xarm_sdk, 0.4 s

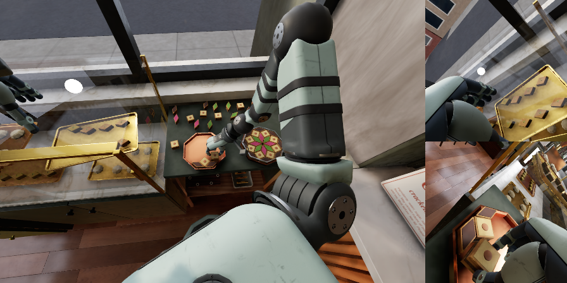R 370 -193 29, -4 3 -100, 46 89 1, 18, tips 13 18 104, 12 60 106, 6 36 57, -9 34 51. L 471 166 393, 0 0 -100, -100 0 0, 81, tips 13 10 103, 18 -89 104, 3 -89 105, -11 -90 102. Base. Head -30 58. Camera 114 -35 616, 46 -26 -85, -50 -87 0
right.set_servo_cartesian([369.7, -192.8, 28.9, 179.4, -2.9, 152.9])
right.set_gripper_position(191)
right.move_thumb(13.2, 17.6, 104.3)
right.move_index(12.5, 60.2, 105.6)
right.move_middle(5.5, 36.5, 57.2)
right.move_ring(-8.6, 34.2, 51.4)
left.set_servo_cartesian([471.3, 165.8, 392.6, 179.9, 0.1, -90.0])
left.set_gripper_position(850)
left.move_thumb(12.6, 10.3, 103.3)
left.move_index(17.8, -89.0, 104.3)
left.move_middle(3.3, -89.5, 105.3)
left.move_ring(-10.6, -90.1, 102.1)
base.move(0.0, 0.0, 0.0)
head.move(-29.9, 58.1)

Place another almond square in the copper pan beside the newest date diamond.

right.set_servo_cartesian([367.4, -191.8, 15.9, 179.4, -2.7, 152.9])
right.set_gripper_position(32)
right.move_thumb(13.2, 22.7, 103.4)
right.move_index(13.6, 54.7, 104.9)
right.move_middle(5.5, 36.5, 57.5)
right.move_ring(-8.6, 34.2, 51.3)
left.set_servo_cartesian([471.0, 166.1, 392.7, 179.9, 0.1, -90.0])
base.move(0.1, 0.1, 0.0)
